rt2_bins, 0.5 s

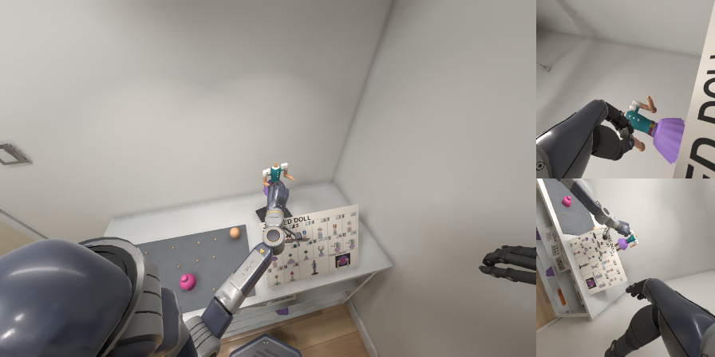R 358 -364 493, 30 -17 -94, 51 86 0, 96, tips 15 -12 123, 21 106 124, 4 106 125, -13 107 122, -28 104 102. L 588 188 317, 68 57 -47, -68 24 -69, 6, tips 15 -37 125, 24 -56 125, 6 -59 125, -10 -43 56, -22 -42 51. Base. Camera 110 29 849, 69 27 -68, 36 -93 0

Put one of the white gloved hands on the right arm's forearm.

0 128 128 128 128 128 128 0 128 128 128 128 128 128 128 128 128 128 128 128 128 128 128 137 138 124 127 126 129 255 128 128 128 128 128 128 128 128 128 128 128 128 128 128 128 128 128 128
